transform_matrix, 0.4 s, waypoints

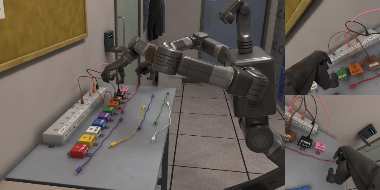R 541 -299 910, 11 -9 -99, 92 -37 14, 20, tips 17 22 106, 17 71 108, 6 43 74, -10 40 66, -21 39 59. L 647 8 964, 8 5 -100, -99 -14 -8, 20, tips 17 -23 106, 17 -71 108, 6 -44 74, -10 -41 66, -22 -39 60. Base. Camera 296 1335 1376, 14 -94 -32, -99 -15 1
right matrix: 0.383 0.917 0.113 0.541 0.923 -0.375 -0.092 -0.299 -0.042 0.140 -0.989 0.910; gripper: 0.020; thumb: 0.017 0.022 0.106; index: 0.017 0.071 0.108; middle: 0.006 0.043 0.074; ring: -0.010 0.040 0.066; little: -0.021 0.039 0.059
left matrix: 0.146 -0.986 0.078 0.647 -0.988 -0.143 0.051 0.008 -0.039 -0.084 -0.996 0.964; gripper: 0.020; thumb: 0.017 -0.023 0.106; index: 0.017 -0.071 0.108; middle: 0.006 -0.044 0.074; ring: -0.010 -0.041 0.066; little: -0.022 -0.039 0.060
base: 0.000 0.000 0.000

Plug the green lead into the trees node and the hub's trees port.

right matrix: 0.218 0.976 0.001 0.456 0.869 -0.194 -0.455 -0.305 -0.443 0.100 -0.891 0.897; gripper: 0.021; thumb: 0.017 0.022 0.107; index: 0.016 0.072 0.107; middle: 0.006 0.043 0.075; ring: -0.010 0.040 0.065; little: -0.021 0.039 0.058
left matrix: 0.050 -0.998 0.035 0.517 -0.896 -0.030 0.444 0.071 -0.442 -0.054 -0.895 0.927; thumb: 0.017 -0.022 0.106; little: -0.021 -0.039 0.060
